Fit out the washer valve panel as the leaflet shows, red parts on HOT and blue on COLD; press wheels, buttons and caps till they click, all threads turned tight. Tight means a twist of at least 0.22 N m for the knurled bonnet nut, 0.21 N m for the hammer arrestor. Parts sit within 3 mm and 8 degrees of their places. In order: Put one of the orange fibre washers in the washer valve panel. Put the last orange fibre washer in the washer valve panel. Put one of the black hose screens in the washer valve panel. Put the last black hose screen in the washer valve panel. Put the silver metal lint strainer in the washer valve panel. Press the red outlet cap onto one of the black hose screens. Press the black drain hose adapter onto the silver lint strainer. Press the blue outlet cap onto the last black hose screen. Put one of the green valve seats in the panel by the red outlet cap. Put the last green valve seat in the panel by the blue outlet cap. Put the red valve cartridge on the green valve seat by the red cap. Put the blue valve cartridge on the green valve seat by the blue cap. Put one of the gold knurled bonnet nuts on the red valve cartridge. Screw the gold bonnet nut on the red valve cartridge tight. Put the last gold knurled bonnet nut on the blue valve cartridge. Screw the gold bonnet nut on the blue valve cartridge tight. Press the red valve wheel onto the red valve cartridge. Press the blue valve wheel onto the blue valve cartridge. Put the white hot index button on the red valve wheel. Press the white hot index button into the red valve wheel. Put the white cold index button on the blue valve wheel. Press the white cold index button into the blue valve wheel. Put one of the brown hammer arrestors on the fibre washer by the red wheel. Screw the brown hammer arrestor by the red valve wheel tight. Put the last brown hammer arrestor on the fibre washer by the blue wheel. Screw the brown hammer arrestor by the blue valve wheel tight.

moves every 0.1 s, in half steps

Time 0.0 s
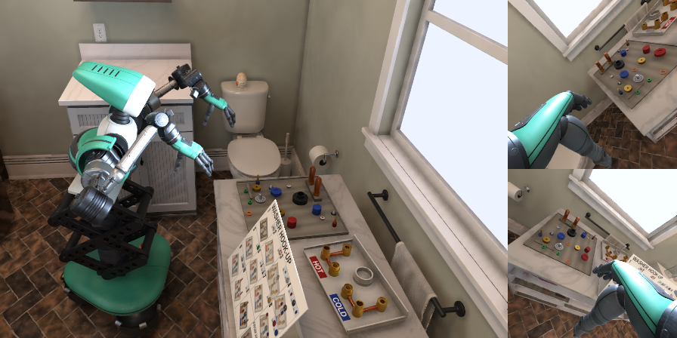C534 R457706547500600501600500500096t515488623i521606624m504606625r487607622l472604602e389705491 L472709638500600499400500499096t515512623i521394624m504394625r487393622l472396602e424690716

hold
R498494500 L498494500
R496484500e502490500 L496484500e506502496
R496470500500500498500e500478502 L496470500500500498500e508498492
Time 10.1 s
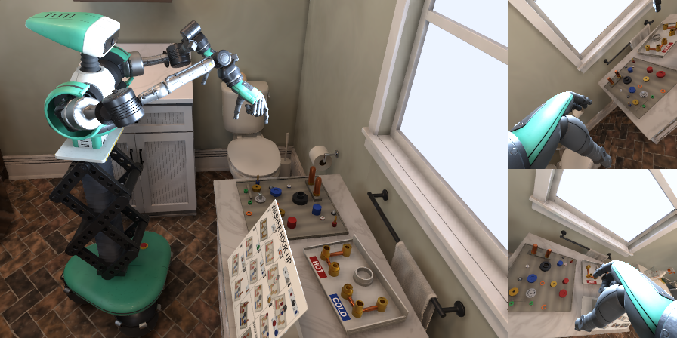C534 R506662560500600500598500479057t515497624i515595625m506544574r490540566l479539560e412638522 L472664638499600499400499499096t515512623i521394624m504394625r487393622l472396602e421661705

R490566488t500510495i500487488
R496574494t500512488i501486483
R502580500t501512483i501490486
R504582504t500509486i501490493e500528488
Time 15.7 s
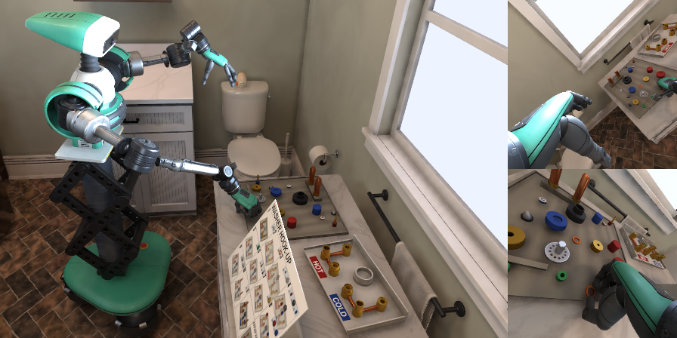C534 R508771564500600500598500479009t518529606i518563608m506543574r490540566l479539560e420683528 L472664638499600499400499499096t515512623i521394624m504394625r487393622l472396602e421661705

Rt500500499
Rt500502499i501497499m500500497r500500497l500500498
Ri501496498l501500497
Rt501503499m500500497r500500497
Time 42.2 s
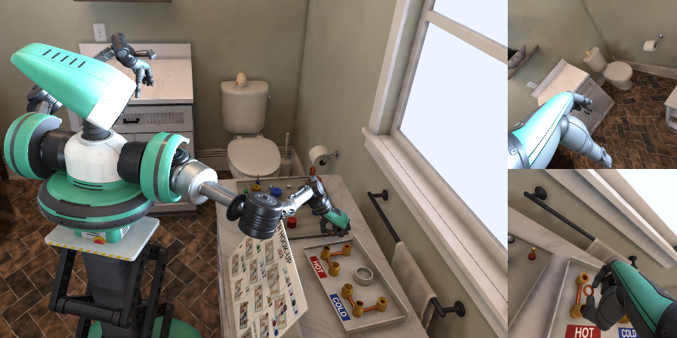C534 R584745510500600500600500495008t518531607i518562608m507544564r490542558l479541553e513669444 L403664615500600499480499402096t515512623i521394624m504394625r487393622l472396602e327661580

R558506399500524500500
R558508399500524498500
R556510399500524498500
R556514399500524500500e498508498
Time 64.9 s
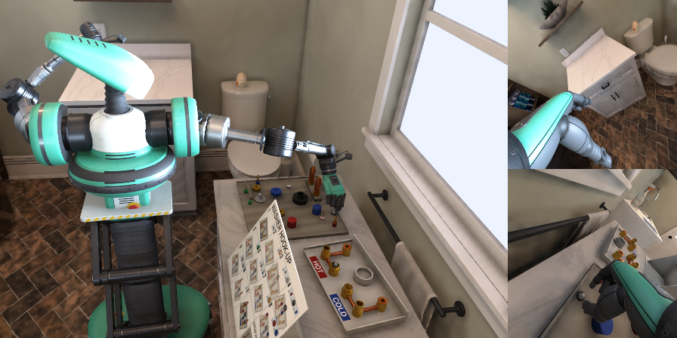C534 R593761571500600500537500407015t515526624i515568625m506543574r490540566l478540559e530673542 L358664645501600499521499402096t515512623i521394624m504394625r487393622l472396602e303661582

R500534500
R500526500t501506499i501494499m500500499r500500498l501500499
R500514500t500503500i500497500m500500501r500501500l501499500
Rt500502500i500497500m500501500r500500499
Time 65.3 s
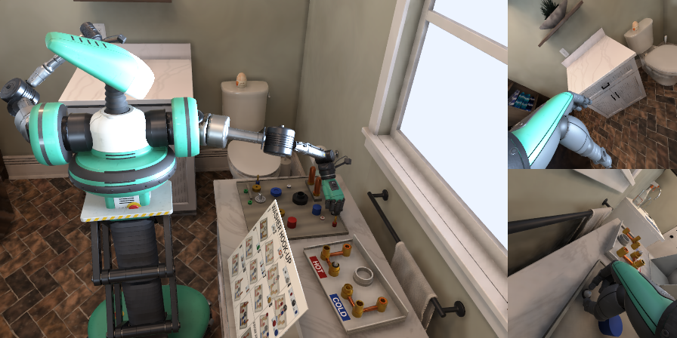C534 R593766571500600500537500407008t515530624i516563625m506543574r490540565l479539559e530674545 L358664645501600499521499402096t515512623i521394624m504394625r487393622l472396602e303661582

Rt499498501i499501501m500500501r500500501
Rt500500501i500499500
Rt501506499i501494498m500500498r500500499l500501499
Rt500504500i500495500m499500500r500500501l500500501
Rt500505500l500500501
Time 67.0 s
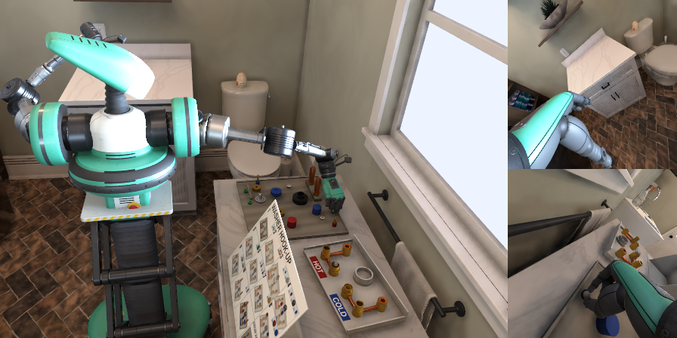C534 R593763571500600500537500407002t515533624i516557625m506544567r490541560l478540554e530673544 L358664645501600499521499402096t515512623i521394624m504394625r487393622l472396602e303661582

R498434495500494500500m500501498r500501498l500501499e498488452
R498418495500492500500t501509498i501493498m500501498l500501498
R502422501501494498500i502492497m500501498r500501498
R506440510501494498500t501510497i502490496m500500498
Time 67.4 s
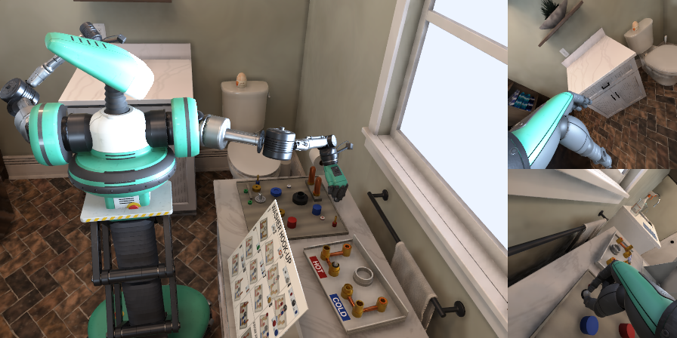C534 R594747570501600500541500409002t515534624i516557625m507545565r490542558l478541552e529670534 L358664645501600500521499402096t515512623i521394624m504394625r487393622l472396602e303661582

R507478513500496500500t501511497i502489496m500500498r499501498l500500499
R507508513
R504514509
Rr500501499
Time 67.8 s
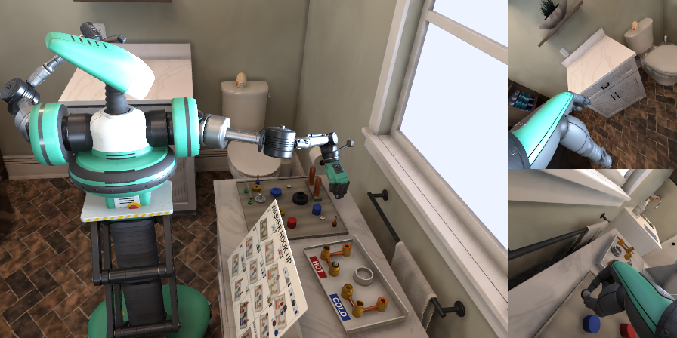C534 R595747573500600500543500410002t515535624i517557625m507545563r490542556l478541551e529669536 L358664645501600499521499402096t515512623i521394624m504394625r487393622l472396602e303661582

hold
hold
hold
B500500499
B496502489
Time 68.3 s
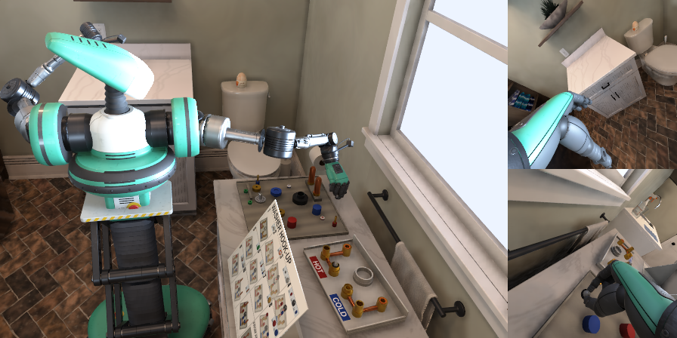C534 R595747572500600500542500409002t515535624i517557625m507545563r490543556l478541551e529670536 L358664645501600499521499402096t515512623i521394624m504394625r487393622l472396602e303661582

B490505472
B484509456
B481511447
B481511447
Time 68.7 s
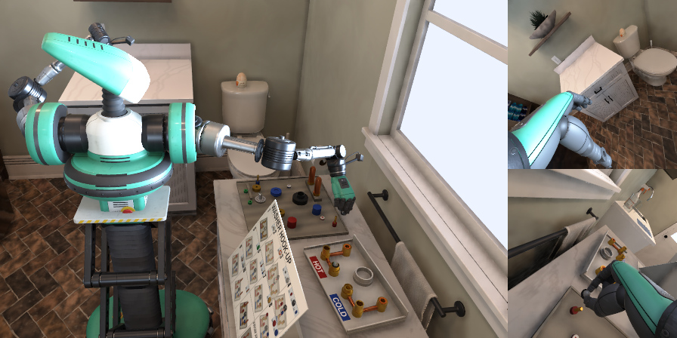C534 R596747543500600500531500405002t515535624i517557625m507545563r490543556l478541551e527670515 L370664643501600499509499400096t515512623i521394624m504394625r487393622l472396602e308661587

B484508456
B490505472
B496502486
B495502484
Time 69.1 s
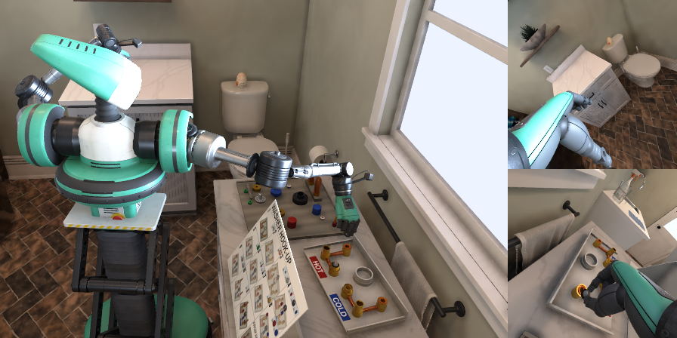C534 R595747519500600501522501403002t515535624i517557625m507545563r490543556l478541551e523670498 L379663640500600500500500400096t515512623i521394624m504394625r487393622l472396602e312661591

B488503468
B481505452
B478506445
B479506448
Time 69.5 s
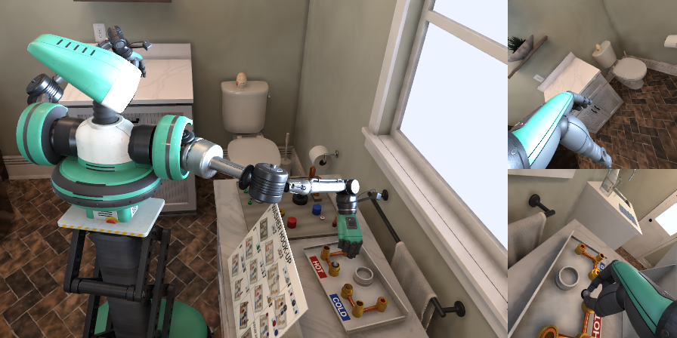C534 R592747487500600500510500400002t515535624i517557625m507545563r490543556l478541551e518670475 L393664635500600499487499401096t515512623i521394624m504394625r487393622l472396602e320661595

B484505460
B492503478
hold
hold
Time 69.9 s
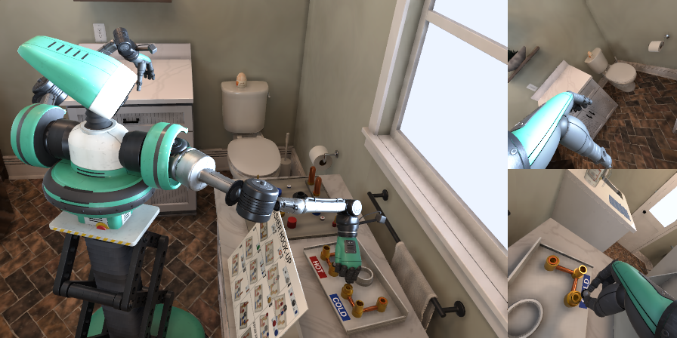C534 R587747468500600501502500400002t515535624i517557625m507545563r490543556l478541551e512670462 L400663631500600500479500402096t515512623i521394624m504394625r487393622l472396602e325661596

hold
Rt502511496
hold
hold
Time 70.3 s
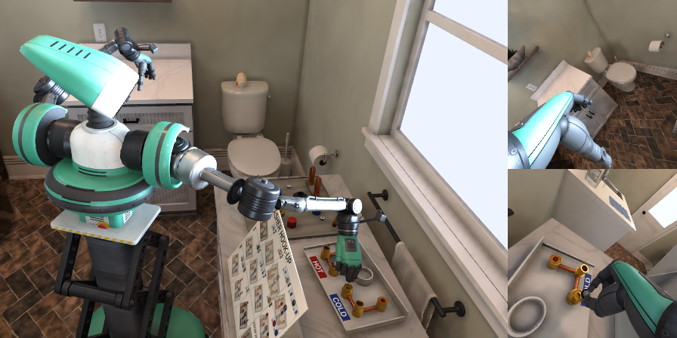C534 R587747468500600500502500400001t516535624i517557625m507545563r490543556l478541551e513670462 L401664631500600499480499402096t515512623i521394624m504394625r487393622l472396602e325661596

hold
hold
hold
hold
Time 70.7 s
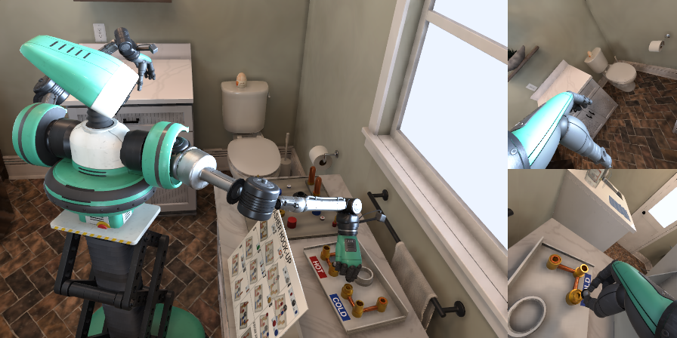C534 R587747469500600500502500400001t516535624i517557625m507545563r490543556l478541551e513670462 L401664631500600499480499402096t515512623i521394624m504394625r487393622l472396602e325661596

R504504498500498500500
R506510498500494500500
R504520500500494500500
R500526502500496500500
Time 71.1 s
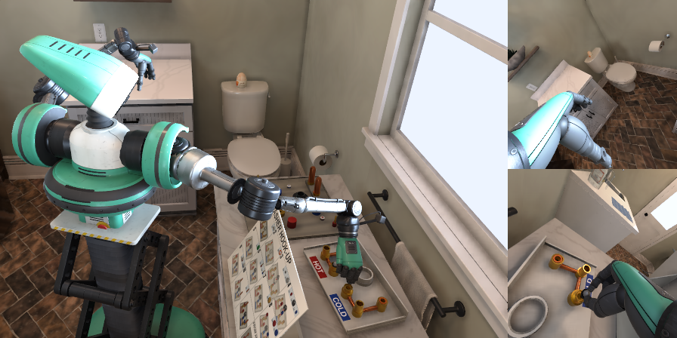C534 R588749468500600500505500400001t516535624i517557625m507545563r490543556l478541551e513670463 L401664631500600499480499402096t515512623i521394624m504394625r487393622l472396602e325661596

R500518502
hold
hold
hold
R498500498
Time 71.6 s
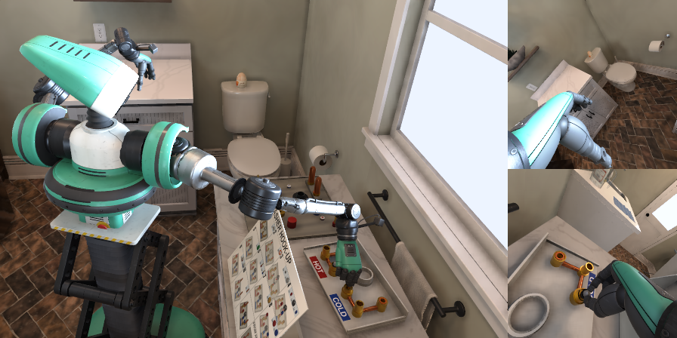C534 R588752468500600500506500400001t516535624i517557625m507545563r490543556l478541551e514670464 L401664631500600499480499402096t515512623i521394624m504394625r487393622l472396602e325661596

R498504496
R498508496
R500510498
R500510498
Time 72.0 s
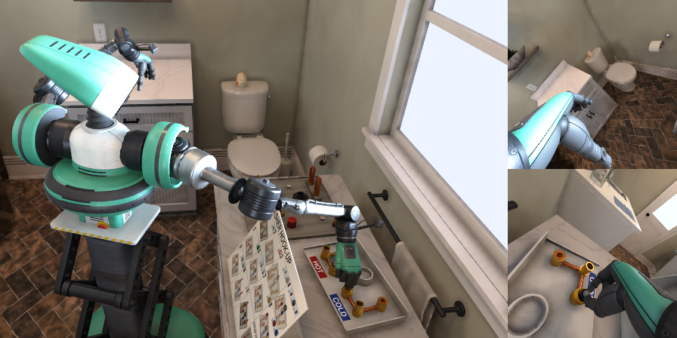C534 R588753468500600500506500400001t516535624i517557625m507545563r490543556l478541551e514671464 L401664631500600499480499402096t515512623i521394624m504394625r487393622l472396602e325661596

R500510500t502509497i501491497
Rt501504499i501496499
R500502500t500499500i500501500
hold
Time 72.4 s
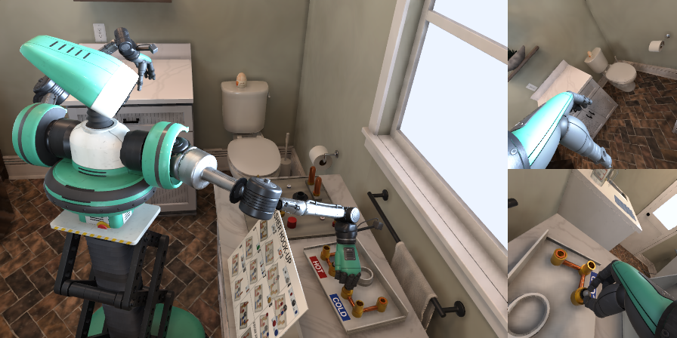C534 R588755468500600500506500400003t516534624i517558626m507545563r490543556l478541551e514671464 L401664631500600499480499402096t515512623i521394624m504394625r487393622l472396602e325661596

Rt500498500i500502500
Rt500498500i500502500
Rt500496500i500504500
Rt500498500i499504500m500500502r500499502l500500502
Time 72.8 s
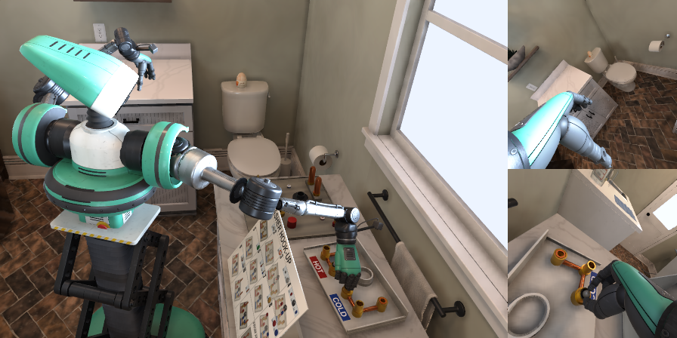C534 R588755468500600500506500400007t516531624i517561625m507545563r490543556l478541551e514671464 L401664631500600499480499402096t515512623i521394624m504394625r487393622l472396602e325661596

Rt500498500m500498504r500498504
Rt499499500i499502500m500499507r500497505l501498505
Rm500499504r500499506l501499503
Rm500500503r500500504l501497504
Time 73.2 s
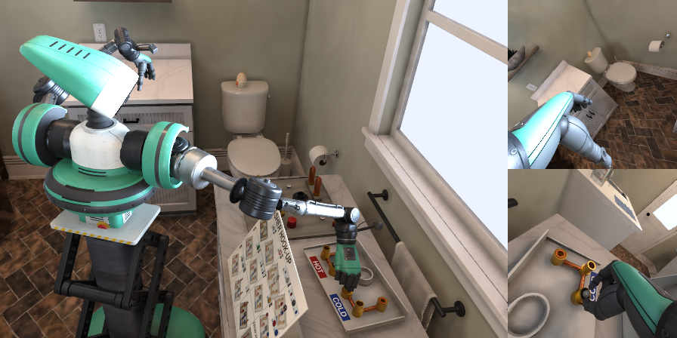C534 R588755468500600500506500400010t515529624i516564625m507543569r490540561l478540555e514671464 L401664631500600499480499402096t515512623i521394624m504394625r487393622l472396602e325661596

Rm500500502r500501503l501499503
Rr500500502
Rm500500502r500500502
Rt500498500i500501500m500500502l500500501
R492488508500498500500t500497500i500503500m500500502r500499501l500500501
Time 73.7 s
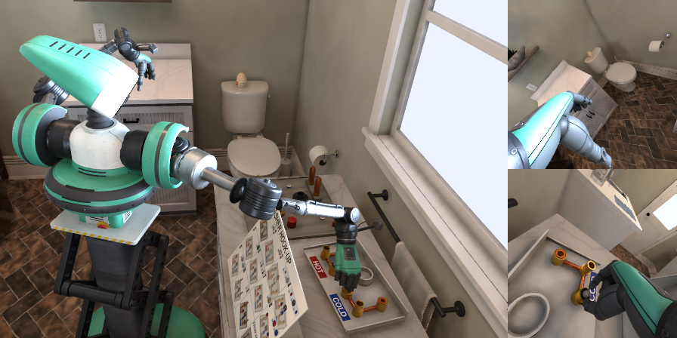C534 R588755468500600500506500400010t515529624i516565625m507543571r490541565l479539559e514671464 L401664631500600499480499402096t515512623i521394624m504394625r487393622l472396602e325661596

R483470521500496500500m500500502
R468460544500484500500m499500502
R455458570500470500500i499500500
R446464587500460500500
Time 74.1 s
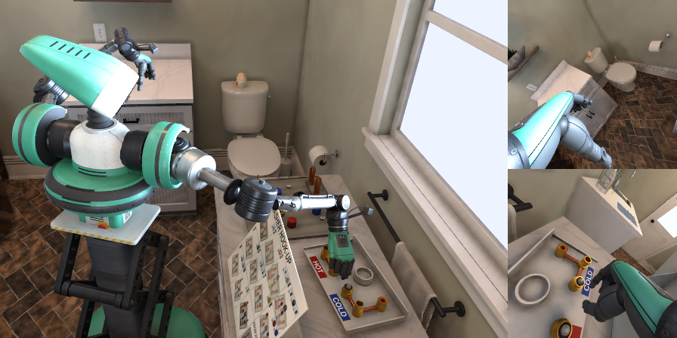C534 R581747477500600500518500402014t515526624i516567626m506543574r490540566l479539559e510668458 L401664631500600499480499402096t515512623i521394624m504394625r487393622l472396602e325661596

R443474595500456500500e485492479
R441482599500452502500e491496488
R443488601500450502500e498494498
R443492601500448502500
